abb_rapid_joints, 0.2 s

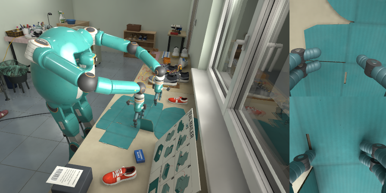R joints 79 28 -80 65 80 -73 -36, 527 -70 779, 0 0 -100, 0 100 0, 71, tips 0 -45 145, 12 43 146, -12 43 146. L joints 83 32 -83 51 -90 73 -54, 590 161 809, 1 1 -100, 1 -100 -1, 54, tips 0 38 141, 12 -33 136, -12 -33 138. Torso joints 483. Base. Camera 800 -933 1476, -23 84 -49, 95 30 6
T_ROB_R: MoveAbsJ [78.9,27.5,-80.2,64.7,80.5,-73.5,-36.1], vmax, fine, tool0;
T_ROB_R: g_MoveTo 70.5;
T_ROB_R: Set_thumb [0.0,-45.0,145.4];
T_ROB_R: Set_index [11.5,42.6,146.1];
T_ROB_R: Set_middle [-11.5,42.6,146.2];
T_ROB_L: MoveAbsJ [83.0,32.1,-83.3,51.0,-89.5,72.8,-53.9], vmax, fine, tool0;
T_ROB_L: g_MoveTo 54.0;
T_ROB_L: Set_thumb [0.0,38.2,140.5];
T_ROB_L: Set_index [11.5,-32.5,136.2];
T_ROB_L: Set_middle [-11.5,-33.3,137.7];
Set_torso [482.9];
Set_base [0.0,0.0,0.0];

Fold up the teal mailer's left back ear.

T_ROB_R: MoveAbsJ [78.2,26.2,-80.6,62.3,80.1,-72.9,-37.0], vmax, fine, tool0;
T_ROB_R: g_MoveTo 71.6;
T_ROB_R: Set_thumb [0.0,-45.2,145.3];
T_ROB_R: Set_index [11.5,43.6,146.7];
T_ROB_R: Set_middle [-11.5,43.7,146.8];
T_ROB_L: MoveAbsJ [80.7,34.7,-81.8,49.5,-87.7,71.6,-59.1], vmax, fine, tool0;
T_ROB_L: g_MoveTo 40.6;
T_ROB_L: Set_thumb [0.0,23.8,132.3];
T_ROB_L: Set_index [11.5,-29.2,137.7];
T_ROB_L: Set_middle [-11.5,-29.5,138.6];
